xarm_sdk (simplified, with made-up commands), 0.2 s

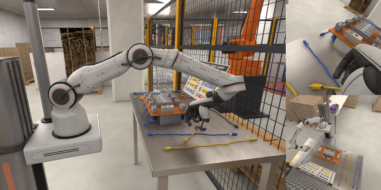R 645 -97 954, -21 -4 -98, -18 98 0, 16, tips 24 40 155, 24 94 157, 9 62 105, -14 57 93, -30 56 85. Base. Camera 170 -780 1368, 28 92 -28, 96 -29 -1
arm.set_servo_cartesian([645.3, -96.8, 954.0, -179.9, -12.3, -169.5])
arm.set_gripper_position(101)
arm.move_thumb(24.5, 40.3, 155.1)
arm.move_index(24.2, 93.8, 157.0)
arm.move_middle(8.8, 61.7, 105.1)
arm.move_ring(-13.7, 57.2, 93.4)
arm.move_little(-30.3, 55.7, 84.6)
base.move(0.0, 0.0, 0.0)

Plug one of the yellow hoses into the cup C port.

arm.set_servo_cartesian([645.7, -90.5, 939.3, -179.5, -13.6, -160.5])
arm.set_gripper_position(100)
arm.move_thumb(24.6, 39.6, 155.0)
arm.move_index(24.1, 93.5, 156.9)
arm.move_middle(8.8, 61.9, 105.4)
arm.move_ring(-13.8, 57.3, 92.8)
arm.move_little(-30.1, 55.7, 84.7)
base.move(-0.1, -0.1, 0.0)
